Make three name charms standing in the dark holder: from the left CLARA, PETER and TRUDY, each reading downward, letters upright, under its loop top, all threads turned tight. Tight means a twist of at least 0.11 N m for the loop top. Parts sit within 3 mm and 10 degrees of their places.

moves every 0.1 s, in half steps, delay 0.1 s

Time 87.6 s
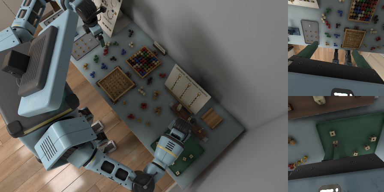C571 R534805305501600500572500430015e488749244 L429752421500600500557500418110e367712464

R547410558
R554424564500500500500
R557440565
R545468553
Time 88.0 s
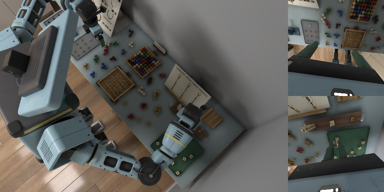C571 R545787318500600500572500430015e496745262 L429752421500600500557500418110e367712464

R531492537
R517502519
hold
hold
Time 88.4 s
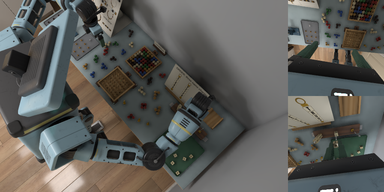C571 R551784325501600500572500430015e498743269 L429752421500600500557500418110e367712464

hold
hold
R503516501
R502530499
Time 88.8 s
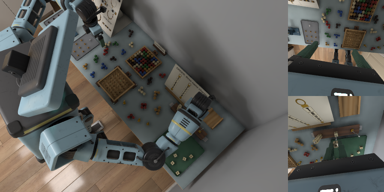C571 R551784325501600500572499430015e498744269 L429752421500600500557500418110e367712464

R500532500
R502528499e498504494
R500542500
R500558500
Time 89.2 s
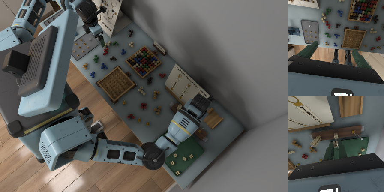C571 R551791325501600500572499430015e497746269 L429752421500600500557500418110e367712464

R500558500
R501546497
R499526498
R500510500
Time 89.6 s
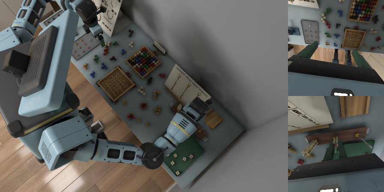C571 R551803325501600500572500430015e495750270 L429752421500600500557500418110e367712464

hold
hold
R500498500500500500510
R500498500500500500508
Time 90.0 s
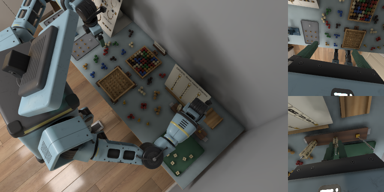C571 R551803325501600500572500430015e496750270 L429752421500600500557500418110e367712464

R500500500
hold
hold
hold
R483494486
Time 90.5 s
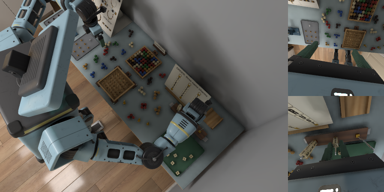C571 R551803325501600500572500430023e496750270 L429752421500600500557500418110e367712464

R463488466
R450490441500502500500
R441498423500506500500
R439510411500508500500
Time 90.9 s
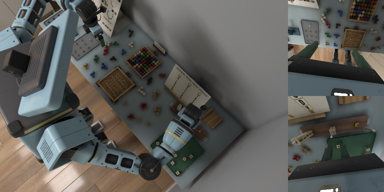C571 R541802313501600500570499429023e491750252 L429752421500600500557500418110e367712464

R444518407500510500500
R445522404501510502500
R445524404499510503500e459448405
R447522408499510503500
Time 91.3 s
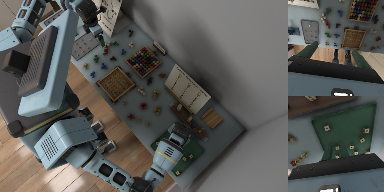C571 R528807292501600500565499424023e481743230 L429752421500600500557500418110e367712464

R453520418500508500500
R466522441500506500500
R480520465
R491514484
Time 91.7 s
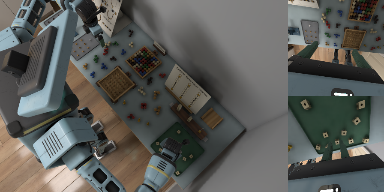C571 R520812279501600500561500421023e476732220 L429752421500600500557500418110e367712464

hold
hold
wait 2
R500516500
R499532498
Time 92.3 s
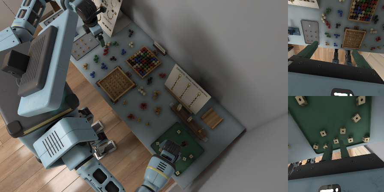C571 R519814278500600500561500421023e475733219 L429752421500600500557500418110e367712464

R497534499
R498524501
R500514500
hold
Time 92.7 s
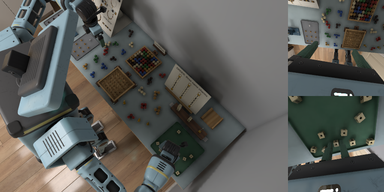C571 R519819278500600500561500421023e475736220 L429752421500600500557500418110e367712464

hold
R500500500500500500477
hold
hold
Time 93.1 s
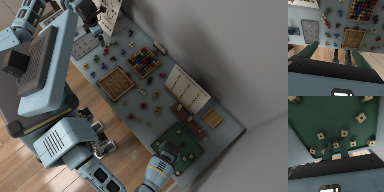C571 R519820278500600500561500421015e475736220 L429752421500600500557500418110e367712464

hold
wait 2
R501476502
R502450506
R517432525500498500500
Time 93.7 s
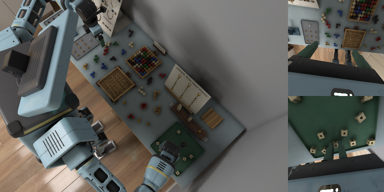C571 R519816279500600500561500421015e476733220 L429752421500600500557500418110e367712464

R532426547501494502500
R545434568501492502500
R553444582500492500500
R555450585500492500500
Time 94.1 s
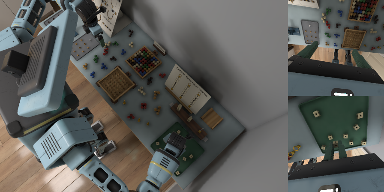C571 R527801290500600501565501424015e482741230 L429752421500600500557500418110e367712464

R556450585500492500500
R556452585499492498500
R555452587499492498500
R556460583499492498500e539490599
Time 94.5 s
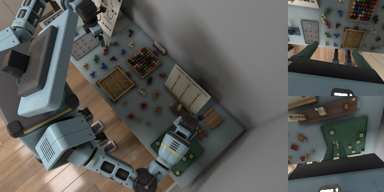C571 R540789309500600500569500428015e492746252 L429752421500600500557500418110e367712464

R551474576502494499500e531484591
R541488559
R528500538
R514504518499500498500
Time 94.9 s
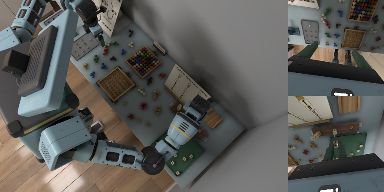C571 R550784324500600501572500430015e498743268 L429752421500600500557500418110e367712464

hold
R500500500
hold
hold
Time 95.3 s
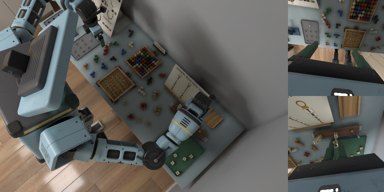C571 R551784325501600500572499430015e498743269 L429752421500600500557500418110e367712464

R499514498
R499528498
R499528498
R499524498
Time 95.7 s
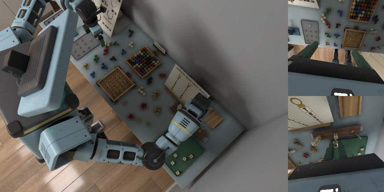C571 R551789325501600500572500430015e497745269 L429752421500600500557500418110e367712464

R500532500
R500542500
R500544500
R502536499
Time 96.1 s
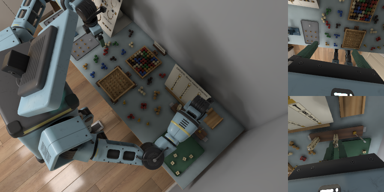C571 R551797325501600500572500430015e496748269 L429752421500600500557500418110e367712464

R500520500
R500508500
hold
hold
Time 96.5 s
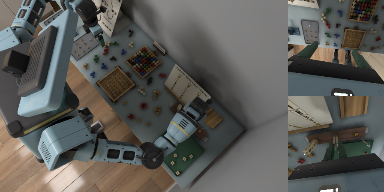C571 R552799325501600500572500430015e496749270 L429752421500600500557500418110e367712464

R500500500500500500510
R500500500500500500508
hold
hold
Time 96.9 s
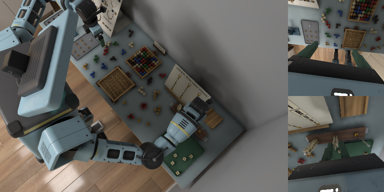C571 R552799325501600500572500430023e496749270 L429752421500600500557500418110e367712464

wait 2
R483496486
R466492467
R457496440500506500500
R453506422500512500500
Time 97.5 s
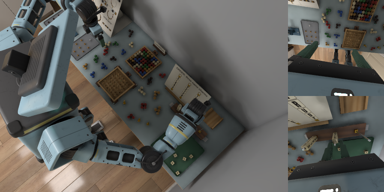C571 R546798320501600500571499430023e493750259 L429752421500600500557500418110e367712464

R456518410500518500500e469490398
R464526402500522500500
R467530399501524502500
R468532401501524502500
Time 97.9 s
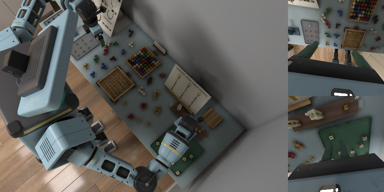C571 R537803299501600500560499420023e485746237 L429752421500600500557500418110e367712464

R472530405498524501500
R474528415498522501500
R482524443500514500500
R489522465500508500500
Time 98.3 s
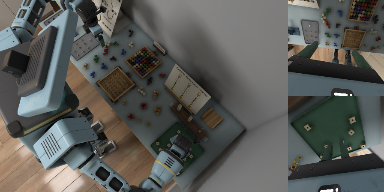C571 R530810280500600500546500411023e478739224 L429752421500600500557500418110e367712464

R495514485
hold
hold
hold
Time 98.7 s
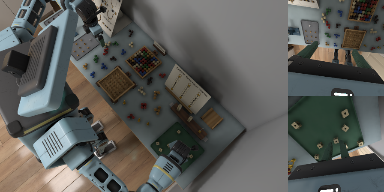C571 R529813277500600500544500410023e477738223 L429752421500600500557500418110e367712464

hold
R502516499
R502532499500498500500
R500534500
R500524500
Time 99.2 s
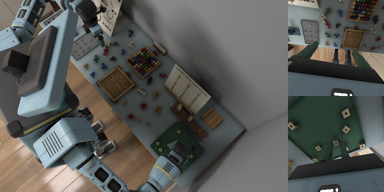C571 R530818277500600500544500410023e477741224 L429752421500600500557500418110e367712464

R499512498
hold
hold
R501500502500500500477
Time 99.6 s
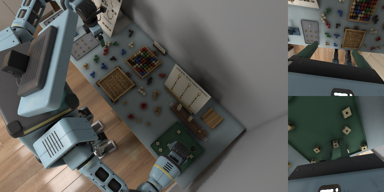C571 R530819277500600500544500410023e477741224 L429752421500600500557500418110e367712464

hold
hold
hold
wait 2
R501472502
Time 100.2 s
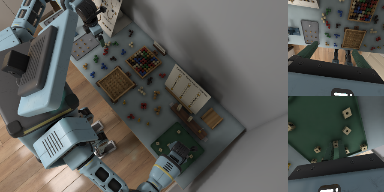C571 R530819277500600500544500410015e477742224 L429752421500600500557500418110e367712464

R504442509500498500500
R516424537500490500500
R527420567501484502500
R536426589501478502500
